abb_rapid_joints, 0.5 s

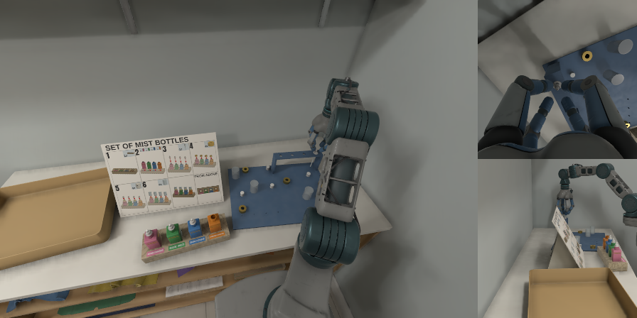R joints 38 -10 37 65 0 78 -136, 611 -320 156, 0 0 -100, -32 95 0, 29, tips 0 -24 158, 23 0 157, 0 24 157, -24 0 157. Torso joints 544. Base. Camera 21 148 719, 71 -13 -70, -18 -98 0
MoveAbsJ [38.0,-10.5,37.0,65.1,-0.4,78.1,-135.6], vmax, fine, tool0;
g_MoveTo 28.7;
Set_thumb [0.0,-23.8,157.6];
Set_index [23.2,0.0,157.0];
Set_middle [0.0,23.9,157.3];
Set_ring [-24.0,0.0,157.5];
Set_torso [543.7];
Set_base [0.0,0.0,0.0];

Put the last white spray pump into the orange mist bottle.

MoveAbsJ [38.4,-11.2,37.9,69.5,-0.3,72.8,-135.5], vmax, fine, tool0;
g_MoveTo 29.0;
Set_thumb [0.0,-23.8,157.4];
Set_index [23.1,0.0,157.0];
Set_middle [0.0,23.9,157.1];
Set_ring [-24.6,0.0,156.8];
Set_base [0.2,0.0,0.0];
